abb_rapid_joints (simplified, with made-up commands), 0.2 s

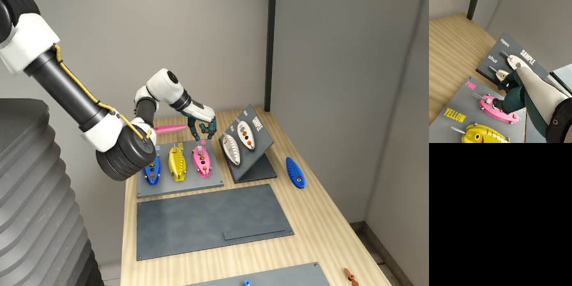R joints -10 34 105 -4 -88 83, 340 -489 71, 0 -1 -100, 26 -97 1, 13, tips 15 27 124, 16 66 125, 6 44 74, -10 40 66, -21 39 59. Torso joints 430. Base. Camera -608 -618 646, 84 9 -53, 8 -100 -4
MoveAbsJ [-10.3,34.0,105.2,-3.8,-87.8,83.3], v10, fine, tool0;
g_MoveTo 12.7;
Set_thumb [15.3,27.2,124.4];
Set_index [15.5,66.0,125.2];
Set_middle [6.3,43.7,74.3];
Set_ring [-9.9,40.2,65.9];
Set_little [-21.4,39.0,59.4];
Set_torso [429.9];
Set_base [0.0,0.0,0.0];

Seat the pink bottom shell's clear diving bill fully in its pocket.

MoveAbsJ [-10.7,30.4,104.8,-7.2,-87.0,82.7], v150, fine, tool0;
g_MoveTo 12.9;
Set_thumb [15.4,27.7,124.4];
Set_index [15.4,66.5,125.3];
Set_middle [6.5,43.7,74.8];
Set_ring [-9.9,39.6,65.8];
Set_little [-21.1,38.9,60.1];
Set_base [-0.2,0.0,0.0];
